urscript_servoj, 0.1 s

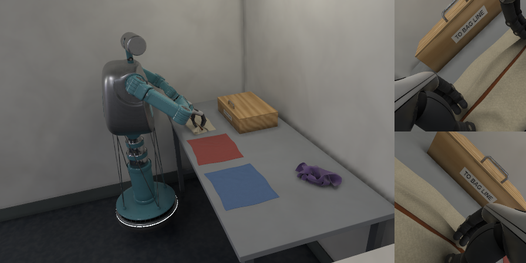R joints 60 32 -88 116 17 -84 86, 440 -88 27, 1 0 -100, 100 1 1, 26, tips 15 26 125, 21 67 126, 4 67 126. L joints 54 35 -85 122 13 -88 86, 412 101 28, 1 0 -100, -100 -2 -1, 25, tips 15 -27 125, 21 -67 126, 4 -67 126. Torso joints 312. Base. Camera -16 -2028 963, 20 87 -44, 96 -26 -8
servoj([1.0475, 0.5659, -1.5309, 2.0237, 0.2968, -1.4616, 1.4967]) # right
rq_move(187) # right
set_thumb([0.015, 0.026, 0.125]) # right
set_index([0.021, 0.067, 0.126]) # right
set_middle([0.004, 0.067, 0.126]) # right
servoj([0.9511, 0.6127, -1.4817, 2.1308, 0.2253, -1.5433, 1.5026]) # left
rq_move(188) # left
set_thumb([0.015, -0.027, 0.125]) # left
set_index([0.021, -0.067, 0.126]) # left
set_middle([0.004, -0.067, 0.126]) # left
set_torso([0.312])
set_base([0.000, 0.000, 0.0000])

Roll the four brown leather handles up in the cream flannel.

servoj([1.0475, 0.5654, -1.5310, 2.0226, 0.2967, -1.4610, 1.4966]) # right
rq_move(188) # right
set_thumb([0.014, 0.026, 0.124]) # right
set_index([0.021, 0.068, 0.125]) # right
servoj([0.9509, 0.6129, -1.4817, 2.1277, 0.2259, -1.5402, 1.5020]) # left
rq_move(187) # left
set_base([0.000, 0.000, 0.0003])
